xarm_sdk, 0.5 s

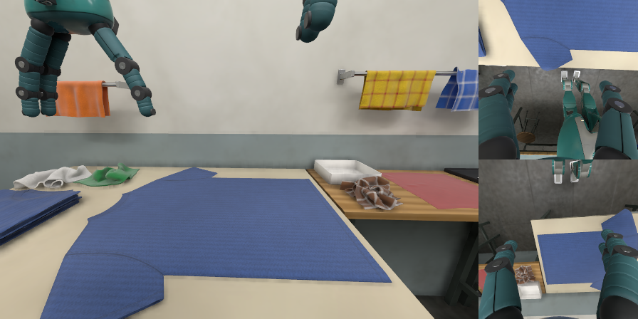R 355 -111 1150, 0 0 -100, 0 100 0, 126, tips 0 -75 146, 12 74 147, -12 74 147. L 459 216 1088, 0 0 -100, 0 -100 0, 126, tips 0 75 145, 12 -74 147, -12 -74 147. Base. Head 3 16. Camera 201 5 1091, 96 5 -28, 5 -100 0
right.set_servo_cartesian([355.0, -111.1, 1149.6, -179.9, -0.1, -179.9])
right.set_gripper_position(850)
right.move_thumb(0.0, -74.9, 145.6)
right.move_index(11.5, 73.6, 146.7)
right.move_middle(-11.5, 73.6, 146.7)
left.set_servo_cartesian([458.6, 215.7, 1088.4, 179.9, 0.1, 0.0])
left.set_gripper_position(850)
left.move_thumb(0.0, 75.1, 145.4)
left.move_index(11.5, -74.0, 146.6)
left.move_middle(-11.5, -74.0, 146.6)
base.move(0.0, 0.0, 0.0)
head.move(3.1, 16.1)

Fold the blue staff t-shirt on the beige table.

right.set_servo_cartesian([355.1, -110.6, 1149.5, -179.9, -0.1, -179.9])
left.set_servo_cartesian([458.8, 216.2, 1088.2, 179.9, 0.1, 0.0])
base.move(7.6, -14.1, 0.2)
